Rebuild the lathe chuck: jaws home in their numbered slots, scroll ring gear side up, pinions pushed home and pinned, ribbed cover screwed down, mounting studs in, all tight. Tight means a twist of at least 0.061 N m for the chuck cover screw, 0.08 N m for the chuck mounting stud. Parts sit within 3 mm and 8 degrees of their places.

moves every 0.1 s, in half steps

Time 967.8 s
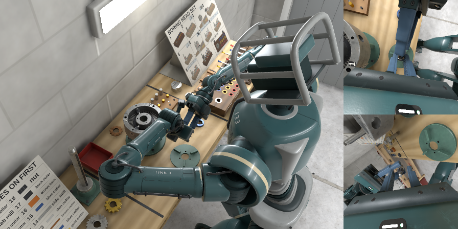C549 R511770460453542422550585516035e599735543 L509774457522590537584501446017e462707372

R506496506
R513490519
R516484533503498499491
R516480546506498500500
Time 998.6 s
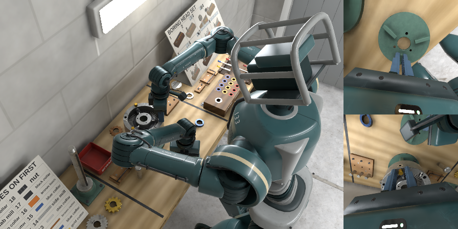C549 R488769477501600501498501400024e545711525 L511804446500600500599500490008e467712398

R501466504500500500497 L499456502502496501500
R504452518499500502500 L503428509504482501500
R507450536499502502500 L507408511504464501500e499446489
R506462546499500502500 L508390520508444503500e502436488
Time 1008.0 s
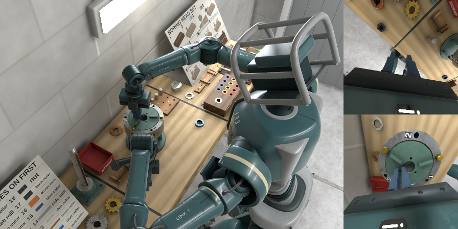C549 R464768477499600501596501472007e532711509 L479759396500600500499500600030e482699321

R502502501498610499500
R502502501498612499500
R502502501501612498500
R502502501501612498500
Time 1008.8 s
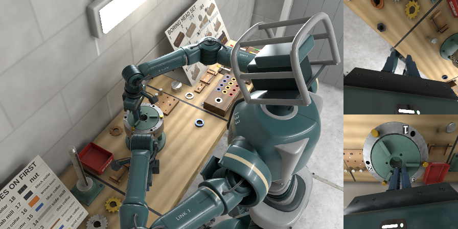C549 R464768477500600501460501408007e532711509 L479759396500600500499500600030e482699321

R502502501498612499500
R503502499498612499500
R503500499500612500500
R503500499500610500500
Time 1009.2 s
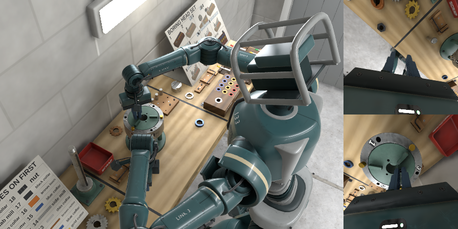C549 R464768477500600501405500470007e532712509 L479759396500600500499500600030e482699321

R503498499498610499500
R503496499498612499500
R501496498500612500500
R501494498500604500500
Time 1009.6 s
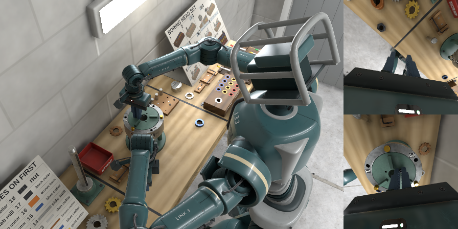C549 R464768477500600501414499552007e532712509 L479759396500600500499500600030e482699321

R500494500498564499500
R500494500498524499500
hold
hold
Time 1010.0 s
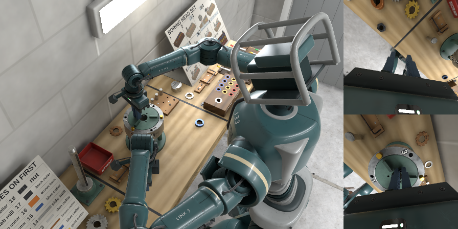C549 R464768477500600501433500574007e532712509 L479759396500600500499500600030e482699321

R500494500502500501510
R500494500502500501506
hold
hold
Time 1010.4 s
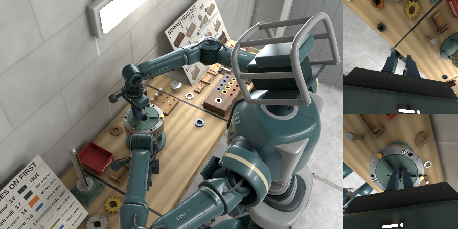C549 R464767477500600501433499574013e532711509 L479759396500600500499500600030e482699321

R500502500500492500500
R502502501500450500500
R502502501500406500500
R500502500500386500500
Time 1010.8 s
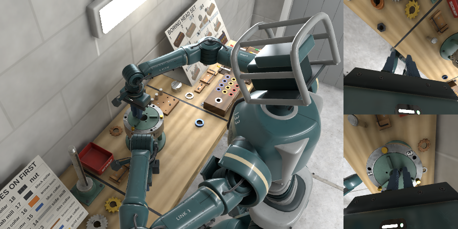C549 R464767477500600501416499554013e532711509 L479759396500600500499500600030e482699321

R500502500501384498500
R500502500501382498500
R500500500500380500500
R500500500500380500500
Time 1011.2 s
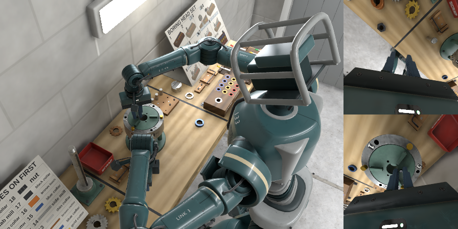C549 R464768477500600501409501458013e532711509 L479759396500600500499500600030e482699321

R500500500500380500500
R500500500500382500500
R500500500500382500500
R500500500500382500500
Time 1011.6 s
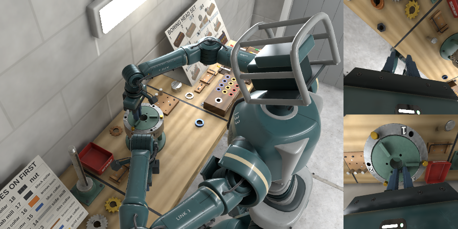C549 R464768477500600501476501403013e532711509 L479759396500600500499500600030e482699321

R498502499500382500500
R498502499500382500500
R500500500500384500500
R500500500500382500500
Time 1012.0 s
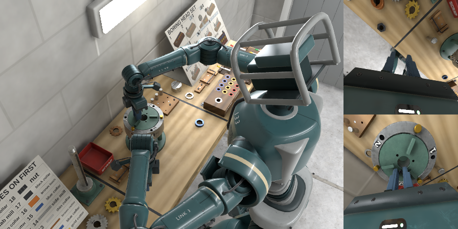C549 R464768477500600501561501421013e532711509 L479759396500600500499500600030e482699321

R500500500500382500500
R500500500500382500500
R500500500500384500500
R500502500500382500500
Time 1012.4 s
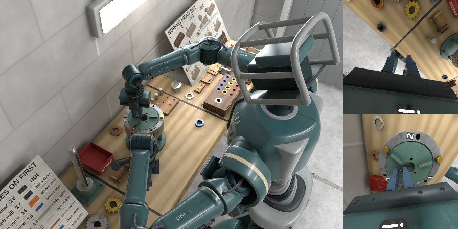C549 R464768477500600501600500498013e532711509 L479759396500600500499500600030e482699321

R500502500500382500500
R500500500500382500500
R500500500500382500500
R500500500500382500500
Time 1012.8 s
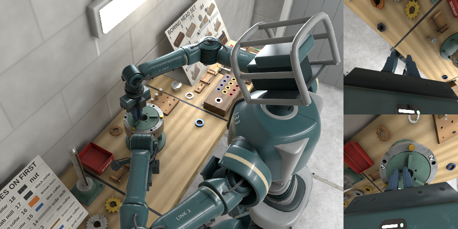C549 R464768477500600501564500577013e532711509 L479759396500600500499500600030e482699321

R500500500502382501500
R500502500502382501500
R500500500501390498487
R500500500501434498500
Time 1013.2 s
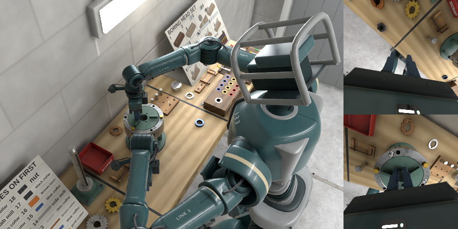C549 R464768477500600501483499598009e532711509 L479759396500600500499500600030e482699321

R500500500500476500500
hold
R500500500500508500500
R500500500500550500500
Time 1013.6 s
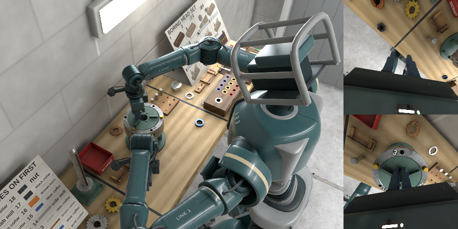C549 R464768477500600501474499597007e532711509 L479759396500600500499500600030e482699321

R500500500500594500500
R500500500500614500500
R500500500500616500500
R500500500499618502500
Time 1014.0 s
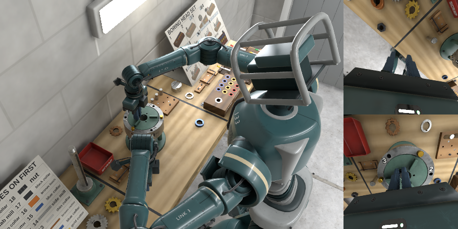C549 R464768477500600501551499586007e532711509 L479759396500600500499500600030e482699321

R500500500499618502500
R500500500500620500500
R500500500500618500500
R502500501500618500500
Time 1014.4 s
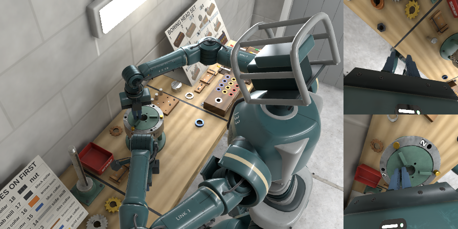C549 R464768477500600501599500515007e532711509 L479759396500600500499500600030e482699321

R502500501500620500500
R502500501500618500500
R502500501500616500500
R502500501500618500500
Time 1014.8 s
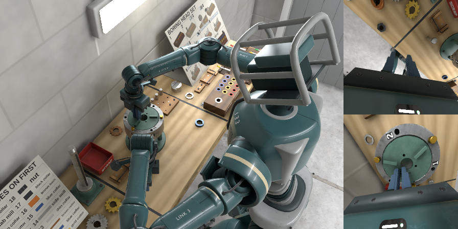C549 R464769477500600501580501440007e532711509 L479759396500600500499500600030e482699321

R502500501500618500500
R502500501500618500500
R502500501500618500500
R502500501500618500500
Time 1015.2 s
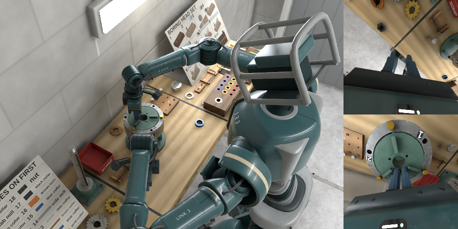C549 R464769477500600501504501400007e532712509 L479759396500600500499500600030e482699321

R502500501500618500500
R502500501500618500500
R503500499500618500500
R503498499500618500500
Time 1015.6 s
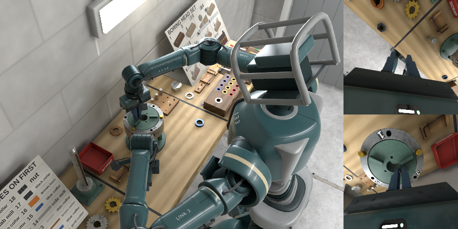C549 R464769477500600501424501435007e532712509 L479759396500600500499500600030e482699321

R503498499500618500500
R503498499498616499500
R503498499497618501500
R501498498500620500500
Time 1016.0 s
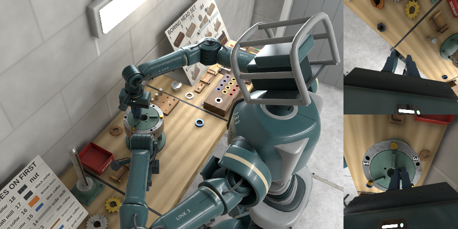C549 R464769477500600501404499529007e532712510 L479759396500600500499500600030e482699321

R501498498500610500500
R501498498500568500500
R500498500498524499500
hold
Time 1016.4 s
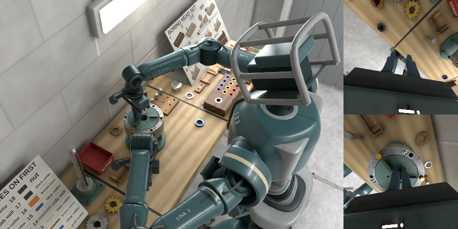C549 R464769477500600501432499574007e532712509 L479759396500600500499500600030e482699321

R500498500500500500500
R500498500500500500510
R500498500500500500505
hold
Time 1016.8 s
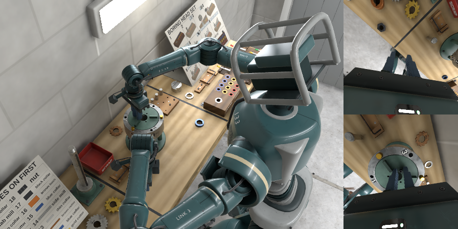C549 R464768477500600501433500574016e532712509 L479759396500600500499500600030e482699321

hold
R500502500500492500500
R500502500500450500500
R500500500500406500500
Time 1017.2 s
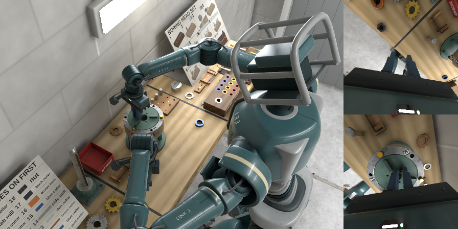C549 R464769477500600501421500562012e532712509 L479759396500600500499500600030e482699321

R500500500500388500500
R500500500502382501500
R500500500502380501500
R500500500500382500500
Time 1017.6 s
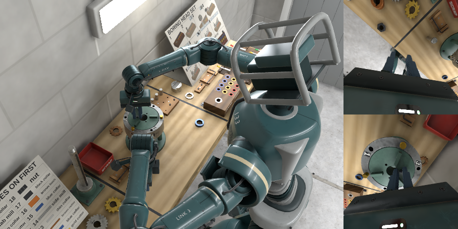C549 R464768477500600501402500479012e532712509 L479759396500600500499500600030e482699321

R500500500500382500500
R500500500500382500500
R500500500500382500500
R500500500500382500500
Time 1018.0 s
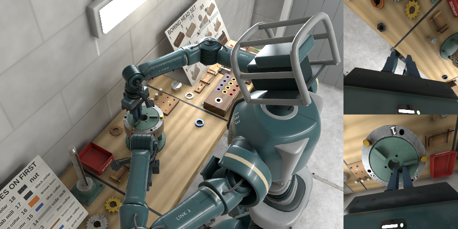C549 R464768477500600501456501410012e532712509 L479759396500600500499500600030e482699321

R500500500500384500500
R500500500502382501500
R500500500502382501500
R500500500500382500500
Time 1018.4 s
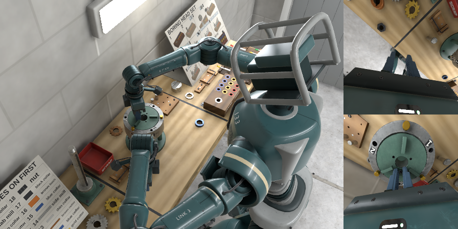C549 R464769477500600501541501409012e532711509 L479759396500600500499500600030e482699321

R500500500501382498500
R500500500501382498500
R500500500500382500500
R500500500500382500500
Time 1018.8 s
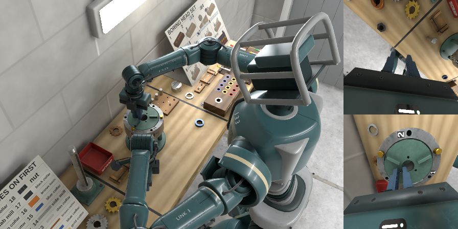C549 R464769477500600501597500476012e532711509 L479759396500600500499500600030e482699321

R500500500500382500500
R500498500500382500500
R500498500500382500500
R500500500500382500500
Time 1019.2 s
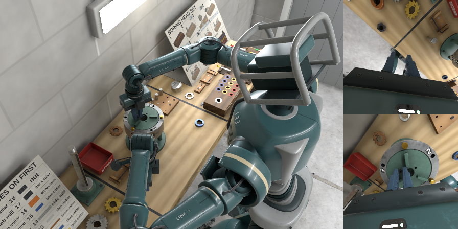C549 R464768477500600501579500561012e532711509 L479759396500600500499500600030e482699321

R500500500501382498500
R500500500501382498500
R500500500500384500500
R500500500500390500488
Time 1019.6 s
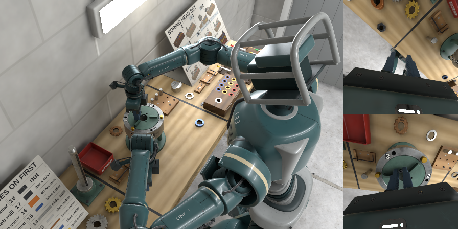C549 R464768477500600501503499600012e532711509 L479759396500600500499500600030e482699321

R500500500500430500500
R500500500500476500500
hold
R500500500500508500500
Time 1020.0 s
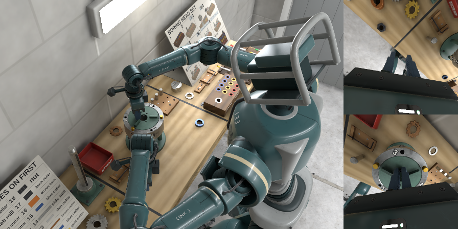C549 R464768477500600501471499596007e532711509 L479759396500600500499500600030e482699321

R500500500500550500500
R500500500500596500500
R500500500500616500500
R500500500500616500500
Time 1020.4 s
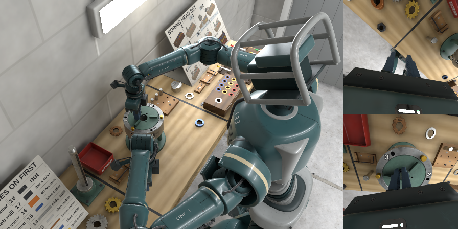C549 R464768477500600501520499598007e532711509 L479759396500600500499500600030e482699321

R500500500500618500500
R500500500500618500500
R499500502500618500500
R499500502500618500500
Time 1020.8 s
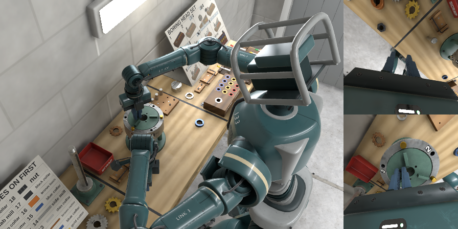C549 R464768477500600501593499536007e532711509 L479759396500600500499500600030e482699321

R501500503500618500500
R501500503500618500500
R501500503500618500500
R501500503502618501500
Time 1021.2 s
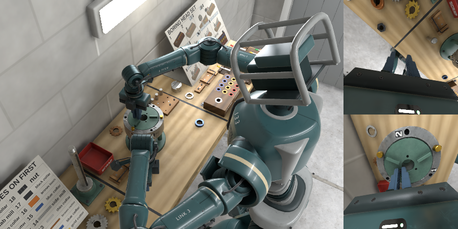C549 R464768477500600500586500450007e532711509 L479759396500600500499500600030e482699321

R502500501502618501500
R502500501500618500500
R504500501500618500500
R504500501500618500500
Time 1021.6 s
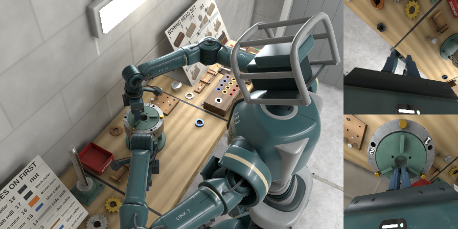C549 R464768477500600501515501401007e532711509 L479759396500600500499500600030e482699321

R504500501500618500500
R502500501498618499500
R503500499498620499500
R503500499498618499500
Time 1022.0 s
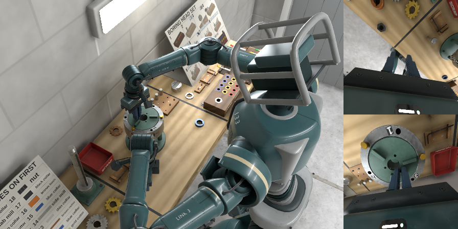C549 R464768477499600501440500420007e532712509 L479759396500600500499500600030e482699321

R503500499500616500500
R503500499501616498500
R503500499498616499500
R503500499498618499500
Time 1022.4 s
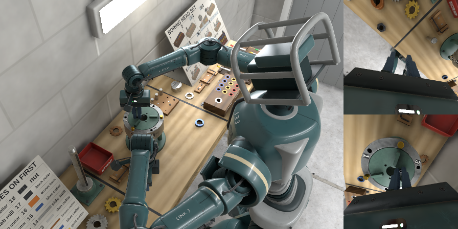C549 R464769477500600501400500508007e532712509 L479759396500600500499500600030e482699321

R501500498498618499500
R501500498500608500500
R501500498500570500500
hold
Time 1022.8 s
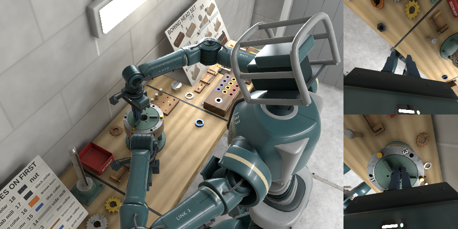C549 R464769477500600501432499573007e532712509 L479759396500600500499500600030e482699321

hold
hold
R500500500498500499510
R500500500500500500505
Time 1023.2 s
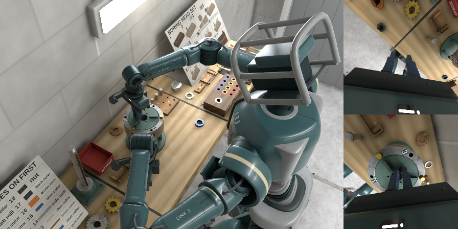C549 R464769477500600501433500574015e532712509 L479759396500600500499500600030e482699321

R500500500500500500500
hold
R500500500500474500500
R500500500500426500500
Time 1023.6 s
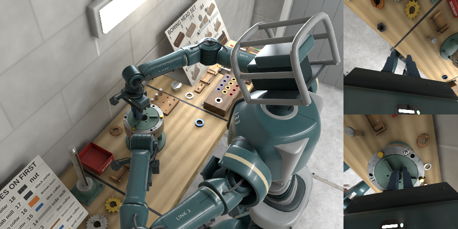C549 R464769477500600501422499562012e532712509 L479759396500600500499500600030e482699321

R500498500500392500500
R499498502500384500500
R499500502500382500500
R500502500500382500500
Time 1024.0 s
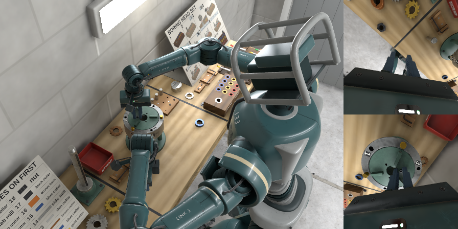C549 R464768477500600501402500479012e532712509 L479759396500600500499500600030e482699321

R500500500502382501500
R500500500502382501500
R500500500500382500500
R500500500500380500500
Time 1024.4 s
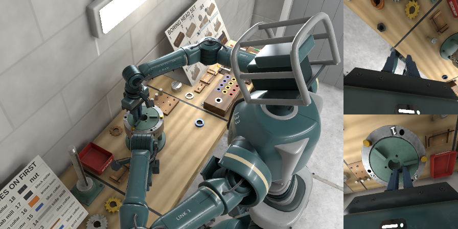C549 R464768477500600501455501411012e532712509 L479759396500600500499500600030e482699321

R500500500500382500500
R500500500500382500500
R500500500500382500500
R500500500500380500500
